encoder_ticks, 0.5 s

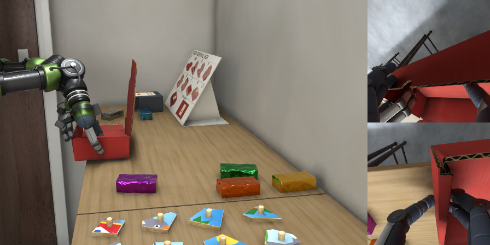R joints -26 -3 96 -44 -96 -60, 482 -135 36, 34 -1 -94, 1 100 -1, 6, tips 0 4 143, 12 27 145, -12 26 145. L joints -29 -12 105 -21 -66 -86, 428 8 39, 17 -51 -84, 66 70 -29, 109, tips 0 64 145, 12 -62 146, -12 -62 146. Torso joints 699. Base. Camera 526 -1176 394, 18 95 -26, 98 -19 0
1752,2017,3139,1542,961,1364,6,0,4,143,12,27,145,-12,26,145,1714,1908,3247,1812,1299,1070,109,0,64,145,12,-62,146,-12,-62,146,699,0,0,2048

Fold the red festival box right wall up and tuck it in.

1751,2018,3141,1545,962,1366,0,0,23,129,12,18,142,-12,8,140,1730,1916,3222,1852,1301,1055,106,0,63,146,12,-62,147,-12,-58,147,698,0,0,2048
